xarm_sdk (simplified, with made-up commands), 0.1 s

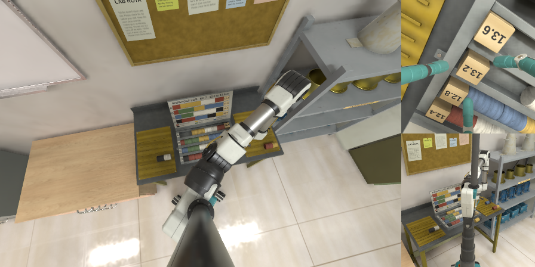R 7 -520 91, 15 -14 -98, 70 72 0, 66, tips 0 -36 199, 40 22 200, -32 18 200. Base. Head -57 68. Camera 1 -60 1183, 21 -31 -93, -84 -55 0
arm.set_servo_cartesian([7.3, -520.0, 91.4, 179.8, 12.0, 135.7])
arm.set_gripper_position(321)
arm.move_thumb(0.0, -36.1, 199.0)
arm.move_index(40.0, 21.9, 199.6)
arm.move_middle(-31.9, 18.2, 199.7)
base.move(0.0, 0.0, 0.0)
head.move(-56.8, 67.9)

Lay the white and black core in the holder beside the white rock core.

arm.set_servo_cartesian([12.0, -542.8, 125.3, 181.0, 11.7, 140.7])
arm.set_gripper_position(297)
arm.move_thumb(0.0, -35.7, 199.0)
arm.move_index(32.7, 18.8, 199.6)
arm.move_middle(-31.7, 18.2, 199.7)
base.move(-0.3, -0.1, 0.0)
